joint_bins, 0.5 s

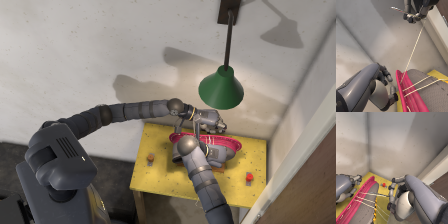R joints 91 24 -85 106 53 -97 123, 570 -35 325, 19 29 -94, 78 -62 -4, 0, tips 18 39 107, 24 50 108, 7 44 68, -10 41 61, -21 40 55. L joints 44 28 -40 85 62 -36 -12, 683 72 224, 38 -39 -84, -65 53 -55, 5, tips 18 -33 106, 18 -61 108, 6 -44 74, -10 -40 66, -21 -39 60. Torso joints 767. Base. Camera 119 -448 1487, 28 47 -83, 87 -50 1

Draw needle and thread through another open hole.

145 159 170 155 143 138 136 0 128 131 125 128 125 127 128 128 125 128 129 125 128 129 127 128 127 128 126 129 129 126 14 128 128 128 128 128 128 128 128 128 128 128 128 128 128 128 129 128 128 128
